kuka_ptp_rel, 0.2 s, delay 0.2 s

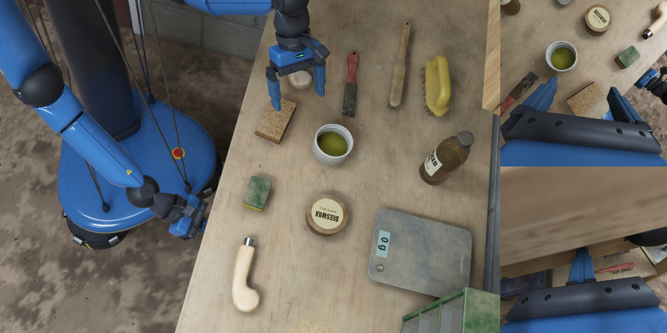R joints -22 8 52 -90 15 -99, 545 33 34, 67 55 -50, 64 -77 1, 0. L joints 20 -10 138 14 -101 158, 421 285 302, 49 -7 -87, -14 -99 0, 94. Torso joints 750. Camera 861 -206 1297, -32 28 -91, 52 85 9

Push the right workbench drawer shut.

R: PTP_REL {A1 -0.07, A2 0.36, A3 -0.57, A4 0.22, A5 0.27, A6 -0.42}
R: GRIP(0.5)
L: PTP_REL {A1 0.39, A2 0.11, A3 -0.28, A4 0.21, A5 0.04, A6 -0.27}
